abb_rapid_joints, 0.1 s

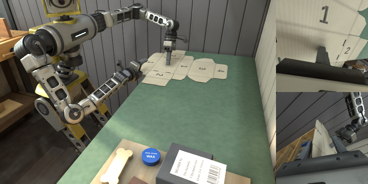R joints 28 7 -70 101 -126 18 -95, 315 237 19, 15 99 -6, 34 1 94, 66. L joints 100 72 -109 98 -70 72 22, 431 326 16, 3 -34 -94, 3 -94 34, 0. Torso joints 351. Base. Camera 751 -729 492, -38 77 -52, 91 42 -4
T_ROB_R: MoveAbsJ [28.0,6.9,-69.6,100.5,-126.0,18.2,-94.6], vmax, fine, tool0;
T_ROB_R: g_MoveTo 66.0;
T_ROB_L: MoveAbsJ [100.1,72.0,-108.5,97.6,-69.6,71.5,22.3], vmax, fine, tool0;
T_ROB_L: g_MoveTo 0.0;
Set_torso [351.4];
Set_base [0.0,0.0,0.0];

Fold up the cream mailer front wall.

T_ROB_R: MoveAbsJ [27.6,6.9,-69.4,100.8,-126.4,18.5,-94.4], vmax, fine, tool0;
T_ROB_R: g_MoveTo 50.0;
T_ROB_L: MoveAbsJ [99.6,71.9,-108.9,97.4,-69.5,71.6,22.2], vmax, fine, tool0;
T_ROB_L: g_MoveTo 0.1;
Set_base [-0.1,0.0,0.0];
